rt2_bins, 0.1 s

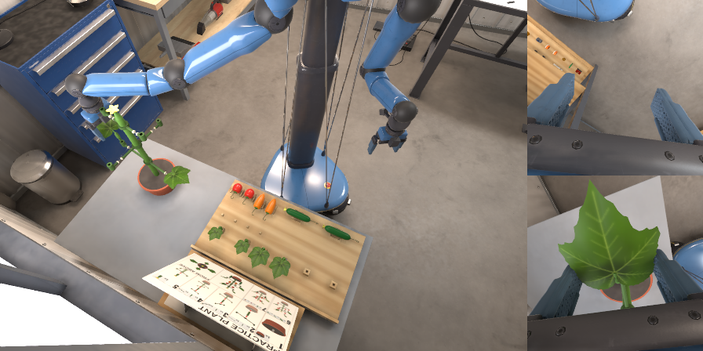R 136 -855 263, 0 -1 -100, -76 65 0, 86. L 274 216 164, 0 0 -100, 0 100 0, 94. Base. Camera 907 -312 1158, -49 3 -87, 9 100 -2

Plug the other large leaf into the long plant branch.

0 128 128 126 128 128 128 48 128 128 128 128 128 128 0 128 128 128
